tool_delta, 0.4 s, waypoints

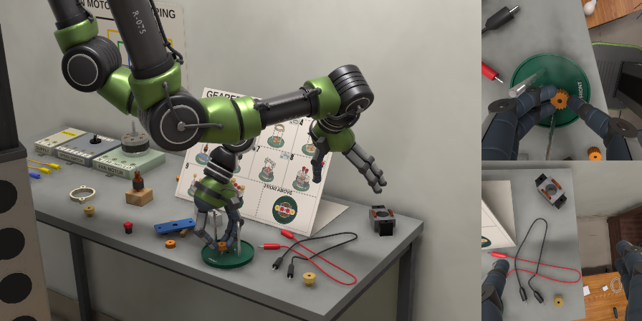R 196 674 1458, 30 94 17, 79 -14 -59, 126, tips 0 -75 146, 12 74 147, -12 74 147. L -72 813 1461, 7 100 -4, -87 4 -50, 11, tips 0 15 145, 12 -14 146, -12 -14 146. Base. Camera 855, -1 39 92, 100 4 0

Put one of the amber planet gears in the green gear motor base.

R500500500 L499501510500500500489t500492497i500509497m500506498
